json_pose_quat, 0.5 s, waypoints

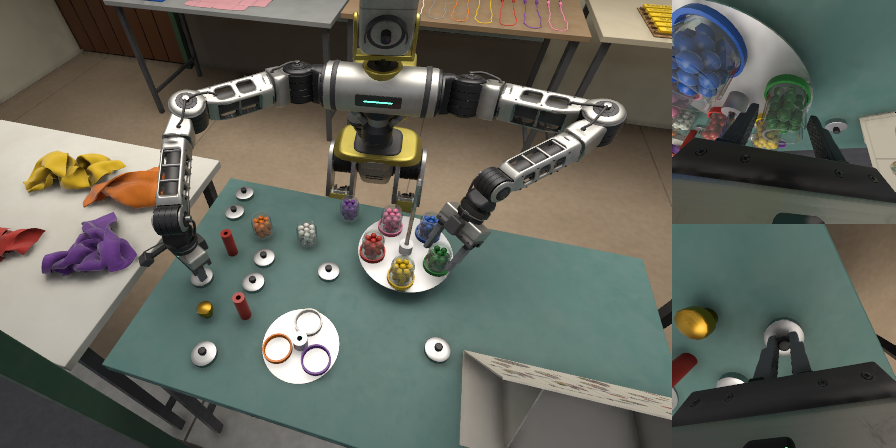R 513 -397 27, 0 0 -100, -52 -85 0, 16. L 401 195 92, 33 -38 -87, 76 65 0, 68. Base. Camera 967 53 832, -64 -13 -76, -18 98 -2
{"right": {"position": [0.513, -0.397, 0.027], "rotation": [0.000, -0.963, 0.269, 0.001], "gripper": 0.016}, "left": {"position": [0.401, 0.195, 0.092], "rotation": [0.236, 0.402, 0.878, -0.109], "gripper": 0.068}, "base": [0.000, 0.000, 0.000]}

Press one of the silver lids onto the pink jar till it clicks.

{"right": {"position": [0.486, -0.338, 0.079], "rotation": [0.001, -0.963, 0.270, 0.000], "gripper": 0.009}, "left": {"position": [0.419, 0.196, 0.147], "rotation": [0.209, 0.438, 0.868, -0.108]}}
